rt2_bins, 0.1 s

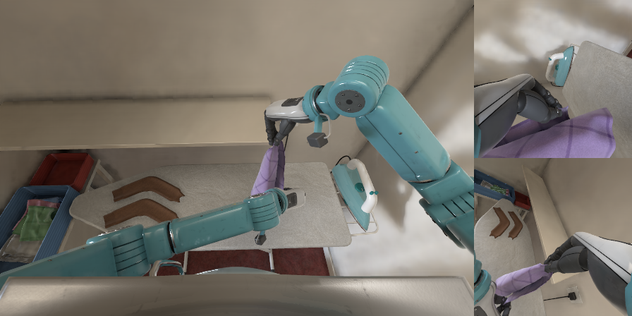R 415 -95 1309, 0 0 -100, 70 72 0, 0, tips 16 45 125, 23 52 126, 5 48 126. L 375 -143 1101, 61 8 -79, -13 99 0, 0, tips 15 -40 124, 21 -48 125, 5 -46 125. Base. Head 0 54. Camera 84 0 1699, 58 0 -81, 0 -100 0

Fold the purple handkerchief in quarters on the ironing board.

0 132 125 128 128 126 124 253 128 128 128 128 128 128 128 128 128 121 129 134 127 134 128 255 128 128 128 128 128 128 128 128 128 128 128 128 128 128
